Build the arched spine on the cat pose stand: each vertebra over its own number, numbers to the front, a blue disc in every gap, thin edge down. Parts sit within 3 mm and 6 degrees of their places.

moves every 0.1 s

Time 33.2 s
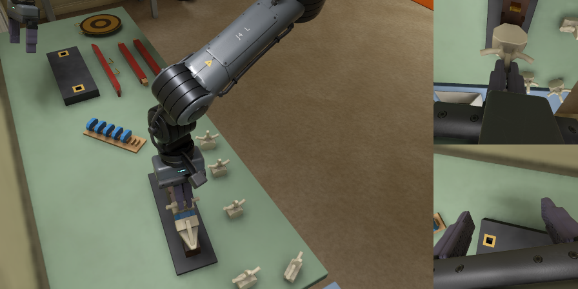C547 R348655502478591465425507566094e411601586 L482665361505599486595500533007e536568407

L499505502
L500505502
L500505502
L499504502
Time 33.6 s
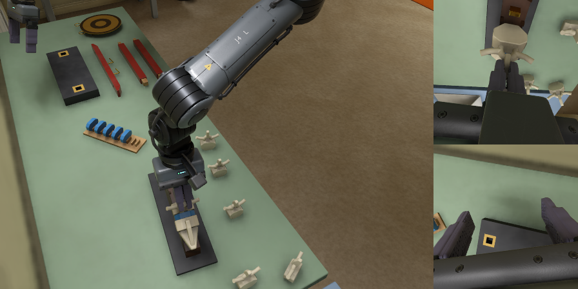C547 R348655502478591465425507566094e411601586 L481667361505599486595500533007e535569407

L499503501
hold
hold
L500500501
hold
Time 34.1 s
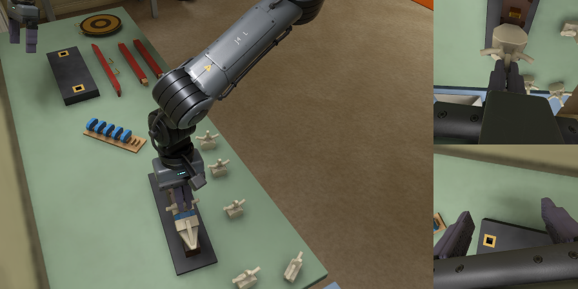C547 R348655502478591465425507566094e411601586 L481668362505599486595500533007e535569407

hold
hold
L500501500500500500517
hold
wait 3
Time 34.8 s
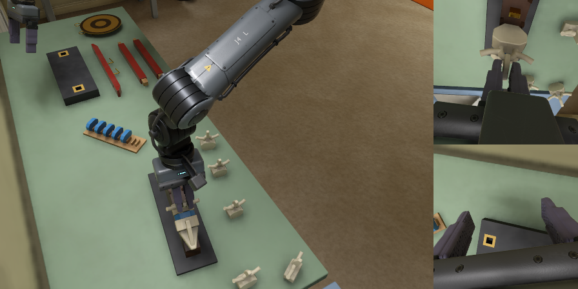C547 R348655502478591465425507566094e411601586 L481668362505599486595500533021e535569407

hold
hold
L500496499
L501492497
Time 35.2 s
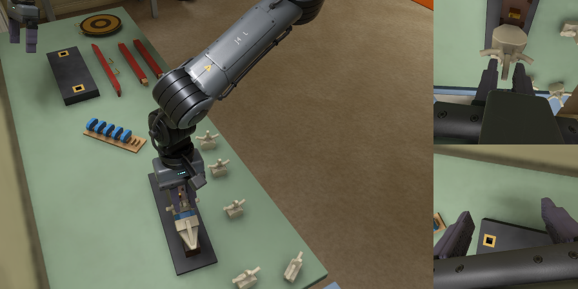C547 R348655502478591465425507566094e411601586 L481668362505599486595500533024e535569407

L502486495
L501481495
L496484504499499501500
L489491518499498502500
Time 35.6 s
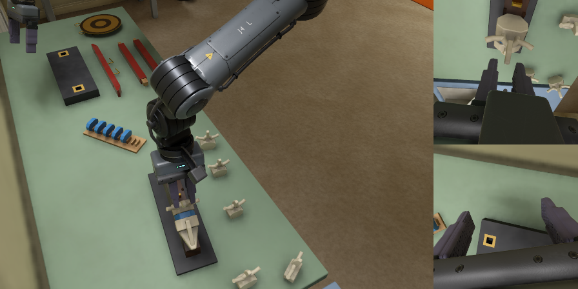C547 R348655502478591465425507566094e411601586 L481661361504599485594501533024e537566407

L482498531498496504500
L478502536497493507540
L475505540497490510500
L472507543498488513500
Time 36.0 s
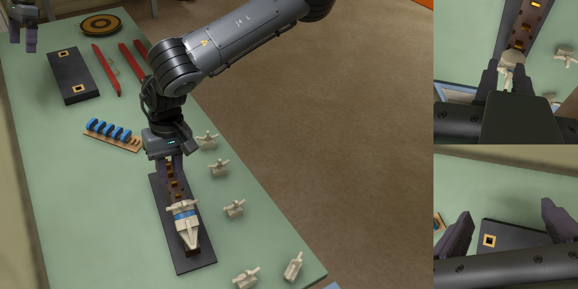C547 R348655502478591465425507566094e411601586 L472661376496598481590512542024e542570410

L471509546501487513500
L473510546503487513500
L472510546504488513500
L473512547507488512500
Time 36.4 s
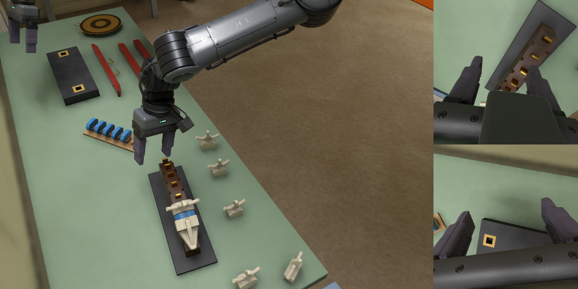C547 R348655502478591465425507566094e411601586 L459665397480596482576527560064e546576417

L472513546509489511500
L473513545511489510500
L476513543513490509500
L477514541514491509500
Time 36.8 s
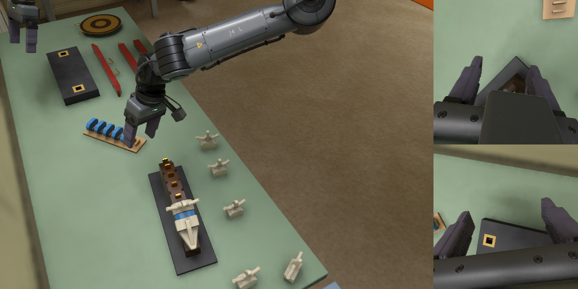C547 R348655502478591465425507566094e411601586 L447671417468594493560526576064e544584423

L478515540514491508500e492515512
L479516539515492506500
L481517536516493505500
L482519534516493504500
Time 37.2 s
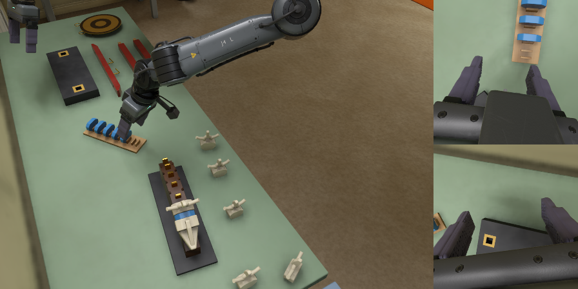C547 R348655502478591465425507566094e411601586 L438678434458590510547512588064e539592429

L485521529512495503500
L487523523508497502500
L493521515505499501500
L497515506
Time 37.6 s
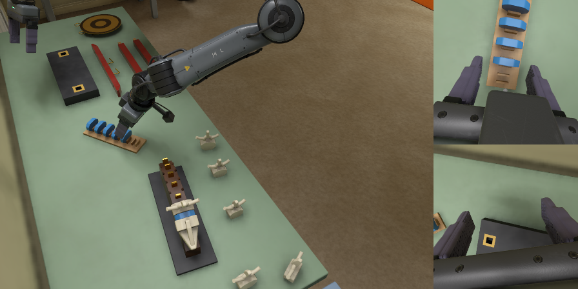C547 R348655502478591465425507566094e411601586 L432688445455587521542500591064e534598435

L500508501
hold
hold
L500505499500500500496
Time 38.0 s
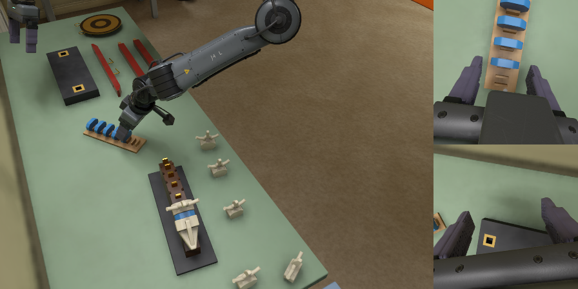C547 R348655502478591465425507566094e411601586 L432690445455587521542500591064e533598435

L500510500
L500514501
L501516500
L501515500
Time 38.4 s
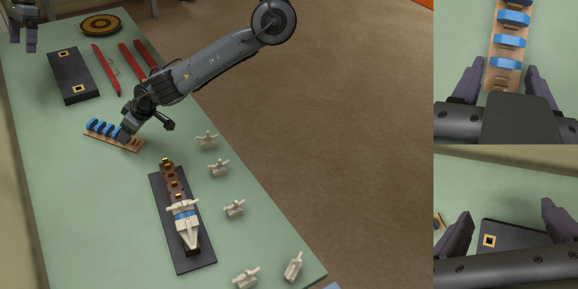C547 R348655502478591465425507566094e411601586 L432695445455587521542500591060e531600437

L500512500
L500508500
L500505499
hold
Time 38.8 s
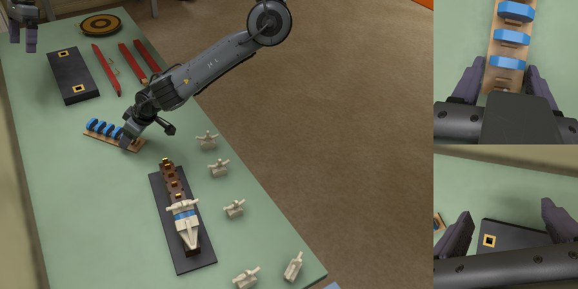C547 R348655502478591465425507566094e411601586 L433700445455587521542500591060e529601438

hold
L500500500500500500472
hold
hold
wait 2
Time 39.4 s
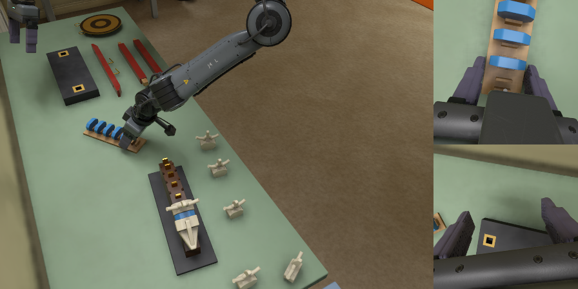C547 R348655502478591465425507566094e411601586 L432700445455587521542500591050e529601438

hold
hold
hold
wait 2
L500497500
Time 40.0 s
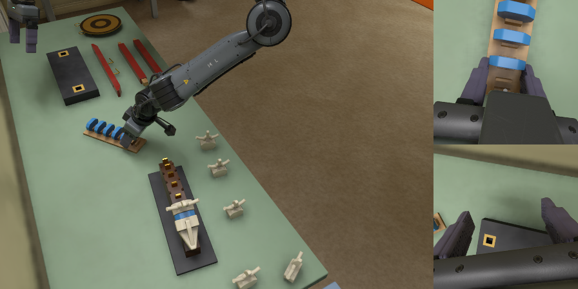C547 R348655502478591465425507566094e411601586 L432700445455587521542500591046e529601438

L499493499
L500485498
L502478496500498499500
L506476490500493498500
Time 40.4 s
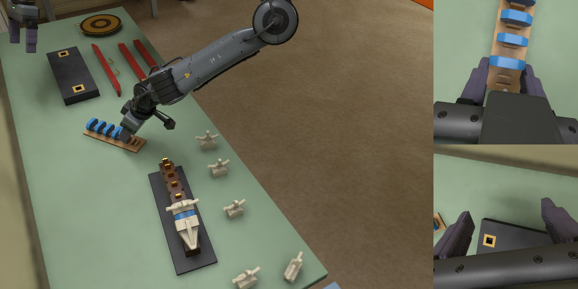C547 R348655502478591465425507566094e411601586 L433694444455587520541500591046e532599436

L509478484499488496500
L511480480499482495500
L512483477499477495500
L516484472499471494500
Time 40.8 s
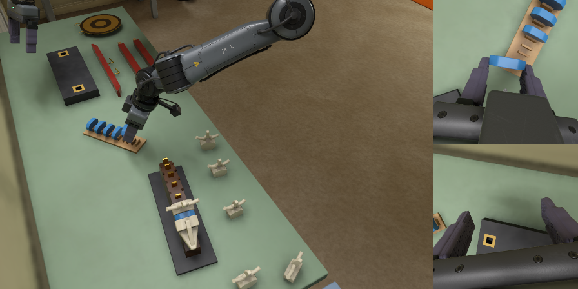C547 R348655502478591465425507566094e411601586 L438684434458591505509499600046e539596436

L518484468499467494500
L520484465500464495500e515496505
L522485463501462497500e513496505
L523486462502461498500
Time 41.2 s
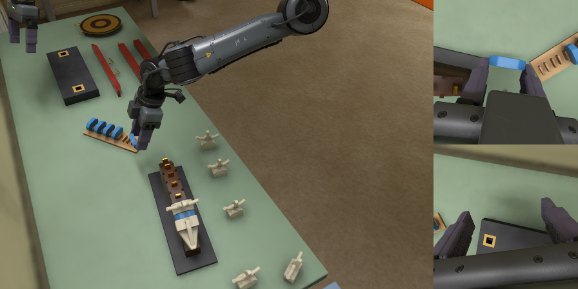C547 R348655502478591465425507566094e411601586 L448677418468593484454499589046e546595439

L523487463502461498500
L523488462503461499500
L524489462503462500500
L525490463503462499500
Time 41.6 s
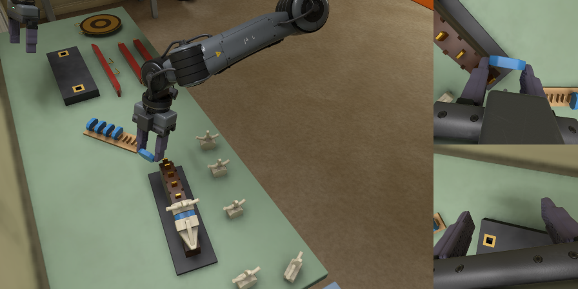C547 R348655502478591465425507566094e411601586 L459671401482595473412497548046e547597443

L524491464504462499500
L522493466504464499500
L521495469504466499500e471515509
L518497473503471498500
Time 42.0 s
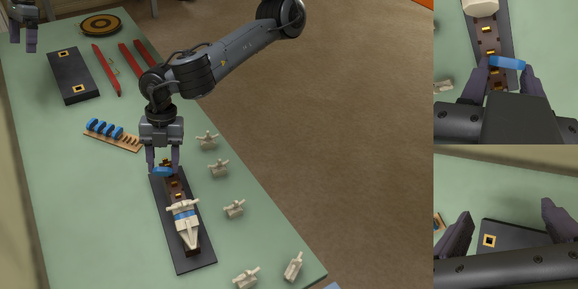C547 R348655502478591465425507566094e411601586 L468669388496596473400496501046e537604449

L516498475502476498500
L515499477502481498500
L514501479502486498500
L510506482501492499500
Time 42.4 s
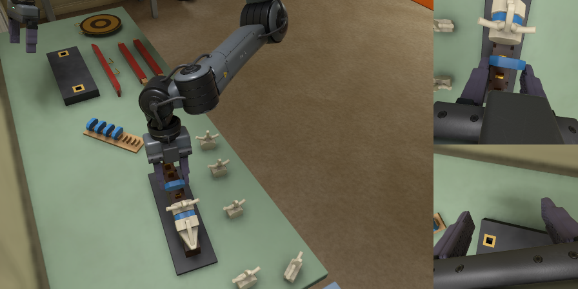C547 R348655502478591465425507566094e411601586 L475669377507597478405500469046e528606449

L508511487500497499500
L505510493
L501508498
hold
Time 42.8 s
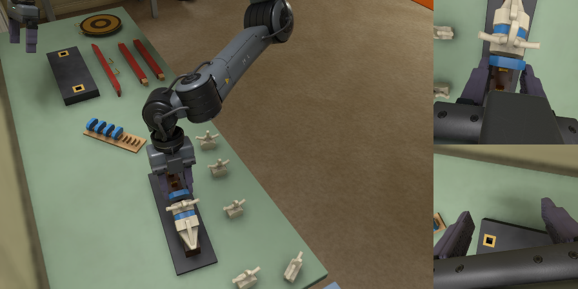C547 R348655502478591465425507566094e411601586 L477673374508597478405501468046e530604445

L500501500
hold
L500500500
hold
L500502500
L500505500500499501500
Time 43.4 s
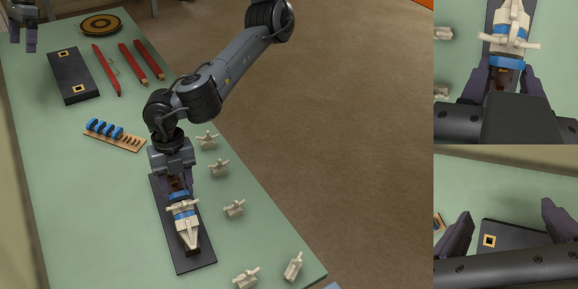C547 R348655502478591465425507566094e411601586 L477674374508597478405500468046e530604445

L500508500
L501510500
L501509501
L500506501
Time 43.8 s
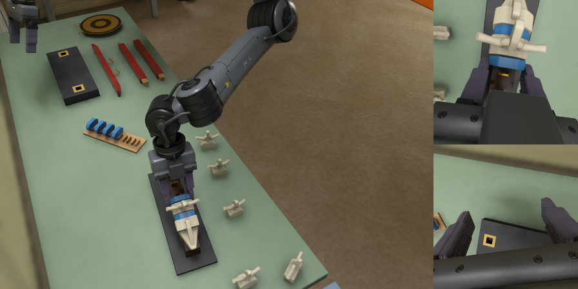C547 R348655502478591465425507566094e411601586 L477678374508597478406500467046e532603444

L499504501
L499503500
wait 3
L500501501500500500510
hold
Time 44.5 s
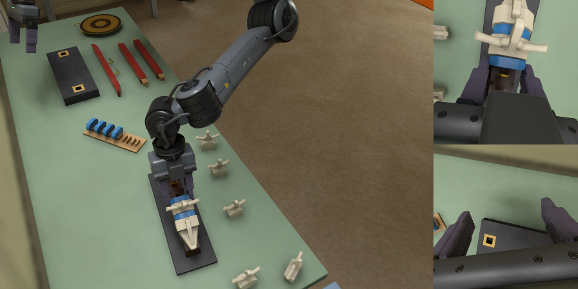C547 R348655502478591465425507566094e411601586 L477678374508597477406500467046e532603444

hold
hold
hold
hold
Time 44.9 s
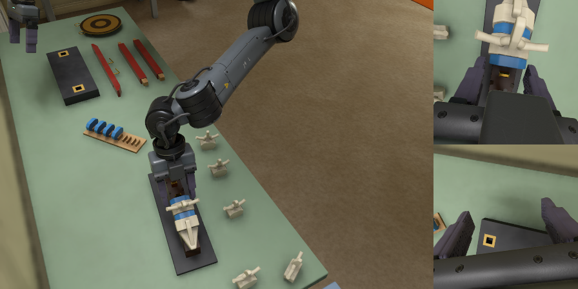C547 R348655502478591465425507566094e411601586 L477679374508597478406500467056e532603444

L500498500
L500494499
L499488500
L499482501e494503504
